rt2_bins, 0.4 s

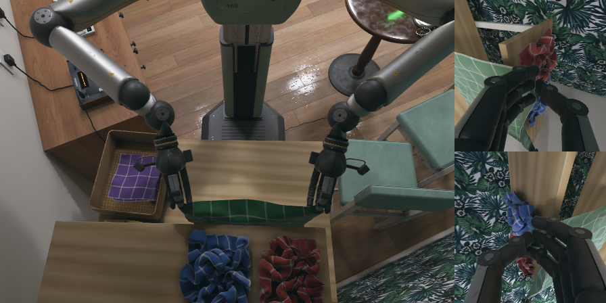R 689 -186 1194, 86 22 -47, -45 -11 -88, 0, tips 0 -5 144, 23 11 145, 0 9 149, -23 -4 144. L 690 177 1193, 85 -22 -48, 46 -12 88, 0, tips 0 13 146, 23 3 145, 0 -2 147, -23 3 145. Base. Camera 873 -38 2008, -38 -3 -93, -2 100 -3

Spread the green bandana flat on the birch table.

0 134 127 109 127 131 120 255 128 128 128 128 128 128 128 128 128 128 128 128 133 130 111 129 131 135 254 128 128 128 128 128 128 128 128 128 128 128 128 128 128 128
